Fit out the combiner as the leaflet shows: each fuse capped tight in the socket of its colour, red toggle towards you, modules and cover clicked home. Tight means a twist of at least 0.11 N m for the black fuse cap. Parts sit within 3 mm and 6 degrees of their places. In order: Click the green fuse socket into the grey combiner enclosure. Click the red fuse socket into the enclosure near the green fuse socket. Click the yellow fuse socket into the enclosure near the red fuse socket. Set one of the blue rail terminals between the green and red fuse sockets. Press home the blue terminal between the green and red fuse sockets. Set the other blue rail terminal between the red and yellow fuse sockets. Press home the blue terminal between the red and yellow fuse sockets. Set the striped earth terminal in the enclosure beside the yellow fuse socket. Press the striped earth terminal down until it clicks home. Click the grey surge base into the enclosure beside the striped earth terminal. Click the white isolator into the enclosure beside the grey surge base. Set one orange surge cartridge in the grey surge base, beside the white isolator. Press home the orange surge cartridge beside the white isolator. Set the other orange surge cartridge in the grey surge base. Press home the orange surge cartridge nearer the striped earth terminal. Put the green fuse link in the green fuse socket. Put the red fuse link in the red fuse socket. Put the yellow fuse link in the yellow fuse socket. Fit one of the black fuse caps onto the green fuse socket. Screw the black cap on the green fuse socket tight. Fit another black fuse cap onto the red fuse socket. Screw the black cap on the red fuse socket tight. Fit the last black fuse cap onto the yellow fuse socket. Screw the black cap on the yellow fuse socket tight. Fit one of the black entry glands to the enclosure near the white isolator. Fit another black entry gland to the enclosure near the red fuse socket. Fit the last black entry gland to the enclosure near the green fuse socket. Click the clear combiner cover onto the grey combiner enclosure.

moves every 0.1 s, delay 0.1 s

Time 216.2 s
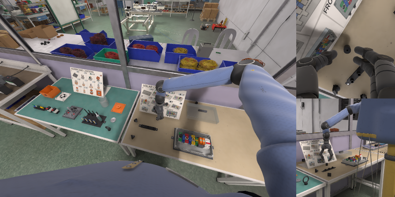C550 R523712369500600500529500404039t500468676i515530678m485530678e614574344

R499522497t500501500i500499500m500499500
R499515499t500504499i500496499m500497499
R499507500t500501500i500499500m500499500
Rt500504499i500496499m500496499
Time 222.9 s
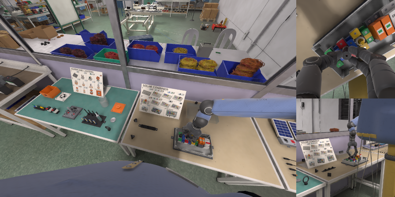C550 R581705319500600500543500410014t500481676i515516677m485519678e674571294

R500500499500547500500e504504492
R500499499500546500500
R500499499500546499500
R500500499500547499500
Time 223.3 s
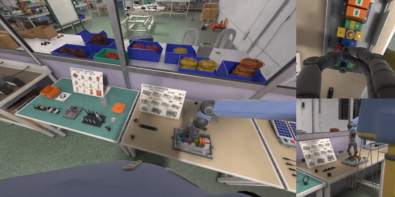C550 R582706318500600499473499404014t500481676i515516677m485519678e676574291

R500500498501547500500e503504492
R500499498501546500500
R499499498500546499500
R499499498500547499500
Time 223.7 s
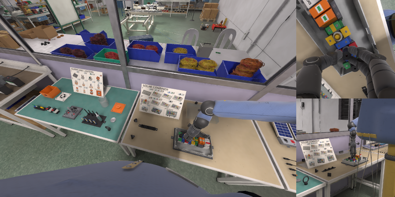C550 R582706318500600500417500445014t500481676i515516677m485519678e676576289

R499500498500547500500e503504493
R499499498500546500500
R499499498500546499500
R498500499500546499500
